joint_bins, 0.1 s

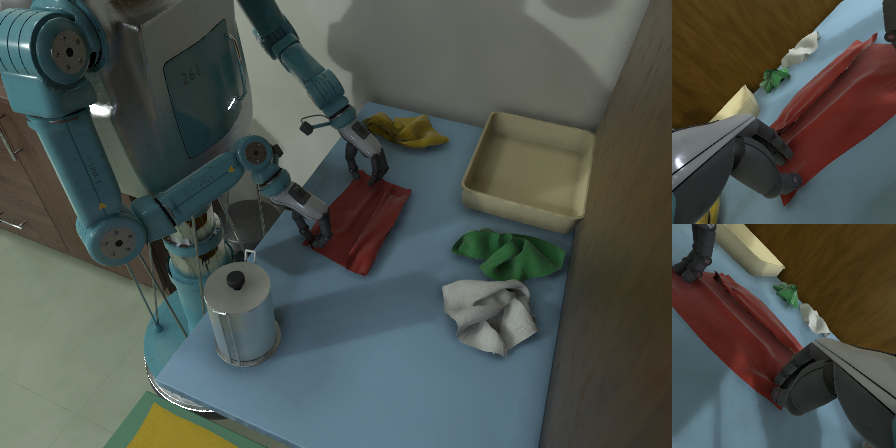R joints 9 12 -58 111 -25 -84 62, 340 -30 813, 5 0 -100, 100 -5 5, 3, tips 15 40 122, 21 58 124, 4 60 124. L joints 1 37 -35 120 1 -62 43, 378 192 816, 5 -1 -100, -99 12 -5, 23, tips 15 -27 124, 21 -64 126, 4 -64 125. Torso joints 368. Base. Camera 661 -713 1582, -26 67 -70, 93 37 0

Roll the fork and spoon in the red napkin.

128 128 128 128 128 128 128 12 128 130 128 128 128 128 128 128 128 128 128 128 128 128 128 128 57 128 125 128 128 131 129 128 130 129 128 128 128 128
